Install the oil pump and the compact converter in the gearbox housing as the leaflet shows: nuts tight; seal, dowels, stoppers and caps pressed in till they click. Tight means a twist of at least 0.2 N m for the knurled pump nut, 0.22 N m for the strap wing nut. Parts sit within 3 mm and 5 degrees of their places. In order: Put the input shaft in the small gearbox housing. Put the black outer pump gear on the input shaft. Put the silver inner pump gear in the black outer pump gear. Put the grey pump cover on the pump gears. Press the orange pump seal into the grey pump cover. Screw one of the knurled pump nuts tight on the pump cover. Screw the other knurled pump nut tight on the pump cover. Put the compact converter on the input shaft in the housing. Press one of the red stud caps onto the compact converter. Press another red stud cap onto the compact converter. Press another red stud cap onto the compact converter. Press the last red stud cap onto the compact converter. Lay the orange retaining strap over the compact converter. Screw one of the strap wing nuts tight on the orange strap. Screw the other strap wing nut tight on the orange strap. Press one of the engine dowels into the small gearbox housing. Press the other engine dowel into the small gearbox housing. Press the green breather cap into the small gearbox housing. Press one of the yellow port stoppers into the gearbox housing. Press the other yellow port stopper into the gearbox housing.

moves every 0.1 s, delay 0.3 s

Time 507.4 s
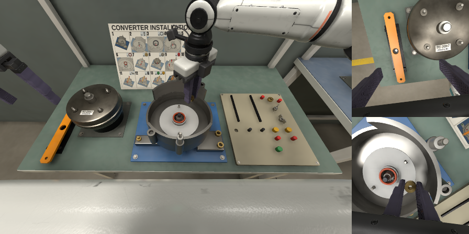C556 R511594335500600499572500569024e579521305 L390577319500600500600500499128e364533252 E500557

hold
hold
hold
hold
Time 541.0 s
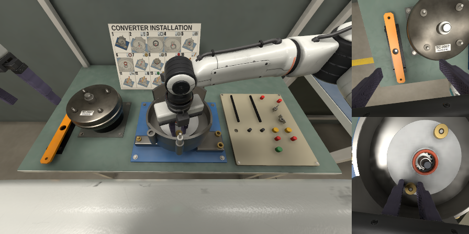C556 R502611306501600501596499530028e575531307 L390577318500600500600500499128e364533252 E500557

R498500508499498500500
R499500504
hold
hold
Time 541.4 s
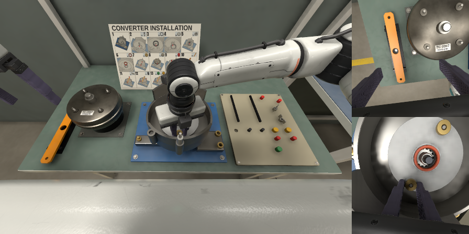C556 R502611306500600500594500533027e577531307 L391577319500600500600500499128e364533252 E500557

R500500500500500500472
hold
hold
hold
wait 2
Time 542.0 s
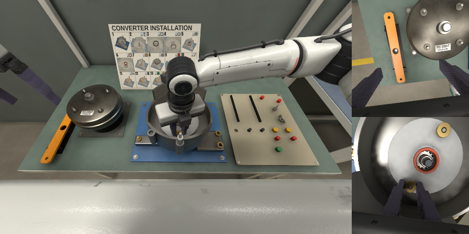C556 R502611306500600499594500533027e577531307 L391577319500600500600500499128e364533252 E500557

R500500500500509500500
R500500500500530500500e500499500
R500500500500547500500
R500500500500553500500
R499500500500549500500e502501500
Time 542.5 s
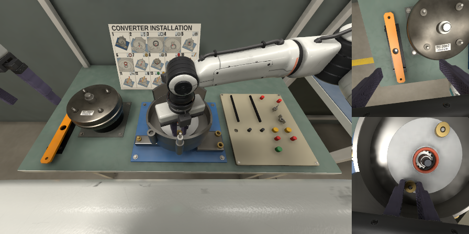C556 R502611307500600500596500529025e577531307 L390577319500600500600500499128e364533252 E500557

R499500500500536500500
R499500500500522500500
R499500500500510501500
R500500501
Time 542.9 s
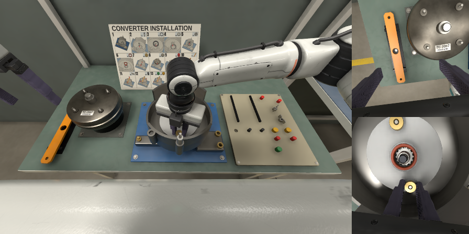C556 R502611306500600500591500458025e577532307 L390577319500600500600500499128e364533252 E500557

hold
hold
R500500501501509500500
R500500501501515500500
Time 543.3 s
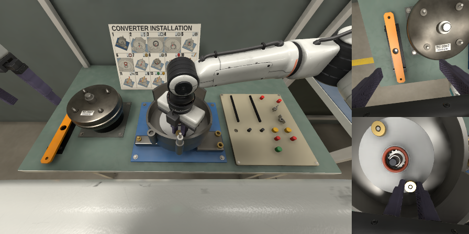C556 R502611306500600499581500441024e577532307 L390577319500600500600500499128e364533252 E500557

R499500500500511500500
R499500500
hold
hold
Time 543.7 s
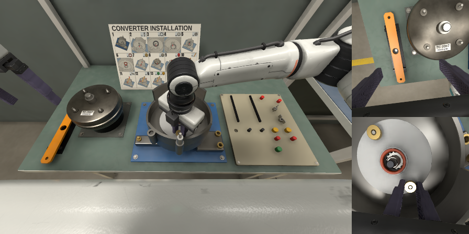C556 R503611307500600500574500433025e577532307 L390577319500600500600500499128e364533252 E500557

R499500500500509500500
R499500500500517500500
R499500500500512500500
hold
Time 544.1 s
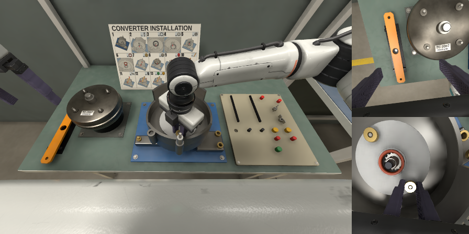C556 R502611306500600500570500429025e577532307 L390577319500600500600500499128e364533252 E500557

hold
R500500501500501501511
hold
R500500501500500500500
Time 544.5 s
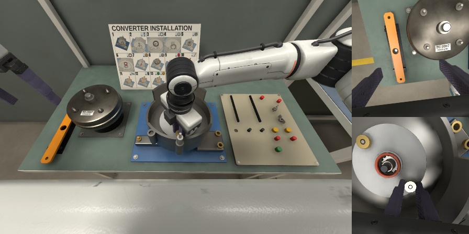C556 R502611306500600500560500420025e577533307 L390577319500600500600500499128e364533252 E500557

hold
hold
hold
R500499499 L500501500
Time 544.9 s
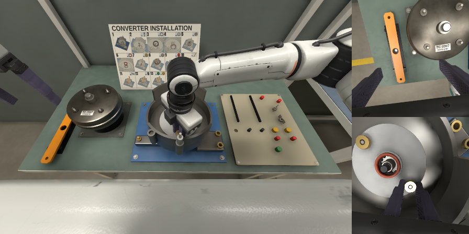C556 R502611307500600500559500419034e577533307 L390577319500600500600500499128e364534252 E500557

R500490499 L499504501499497500500
R500479500e501485500 L498507502497493500460e500501502
R500468500 L498508504496489500460e503504509
R500461500 L498507505495485500460
R500466501 L498507505494484499460
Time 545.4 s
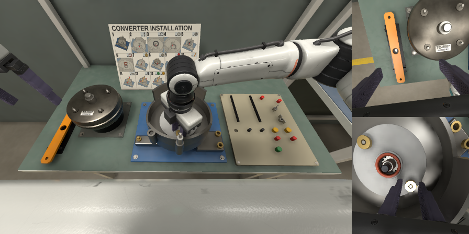C556 R502609306500600500559500419036e577532307 L390578319500600500600500501128e364534252 E500557

R497476502499501501525 L498506505494484498467
R488488506498504503500 L498506505494484498500
R478498511497507505500 L498506506494484499500
R470503515495510507500 L498505506495484498500
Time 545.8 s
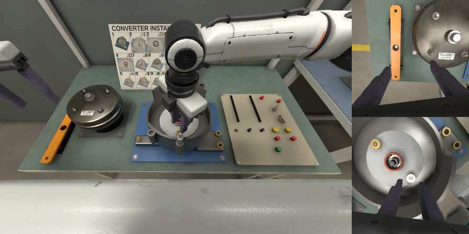C556 R502594307500600500559500419036e578523306 L389581321502600492598500522088e366536258 E500557

R464505518494512509500 L499505506495484497500
R462505519495513510500 L499505506495484497500
R462506520496513511500 L499505506495484497500e503497507
R461507520497513511500 L499505506496484497500e502495506
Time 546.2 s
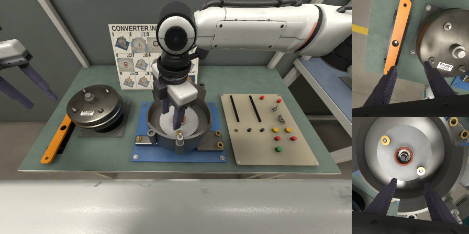C556 R493591311492600495551500414061e574525307 L389584323508598484589500545061e368537263 E500557

R461506521497512511500 L499505507496484497500e502497504
R461506521498512512500e486512500 L499506507496484496500e503502506
R461507522498513512500e487512500 L499505507497484495500e503505504
R462508522499513512500 L499506507497484495500e502504502
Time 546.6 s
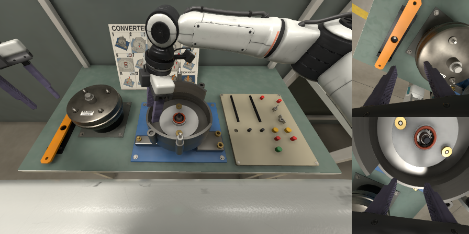C556 R476594320476597491533499405061e566531308 L388586326518596480575500566061e370537266 E500557

R462510522500513512500 L499507507497484495500e501502502
R465512520500512511500 L499507508497484495500
R470514517500510509500 L499507508498484495500
R482517511501506506500 L499508508498484495500
